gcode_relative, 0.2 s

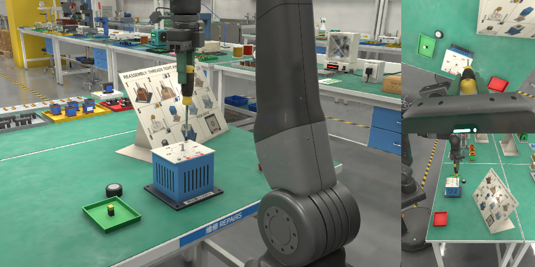R 373 -367 290, 0 0 -100, -16 -99 0, 31. Base. Camera 86 553 469, 25 -91 -32, -96 -26 1

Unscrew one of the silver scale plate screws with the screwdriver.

G91 G1 X0.0 Y0.0 Z0.0 A0.0 B-0.1 C25.8 S21.4
